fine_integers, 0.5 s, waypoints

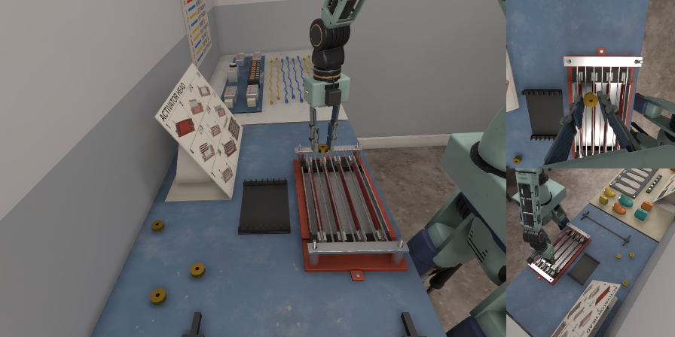R 323 -270 124, 0 1 -100, -97 -26 -1, 31. Base. Camera 451 459 564, 8 -82 -57, -100 -4 -8
32321,-27006,12354,-24870,19045,25,3091,0,0,0

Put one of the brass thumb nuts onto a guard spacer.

22362,-33775,12154,-25210,18626,69,2038,16,-13,8
